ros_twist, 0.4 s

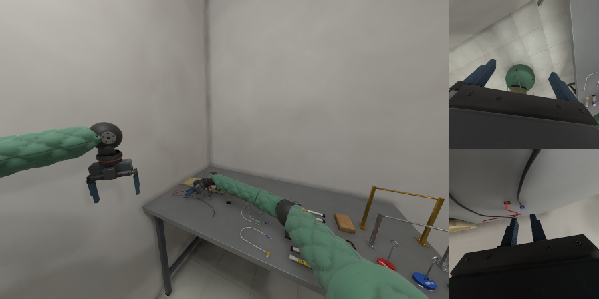R 1065 -195 36, 38 76 -53, -89 45 1, 26. L 732 100 294, 0 0 -100, 0 -100 0, 110. Camera 150 -41 591, 87 -41 -27, -43 -90 0

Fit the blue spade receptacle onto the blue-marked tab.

right_twist: {linear: {x: 0.002, y: 0.006, z: -0.011}, angular: {x: 0.00, y: 0.00, z: 0.00}}
right_gripper: {position: 0.026}
left_twist: {linear: {x: 0.000, y: 0.001, z: 0.000}, angular: {x: 0.00, y: 0.00, z: 0.00}}
left_gripper: {position: 0.110}
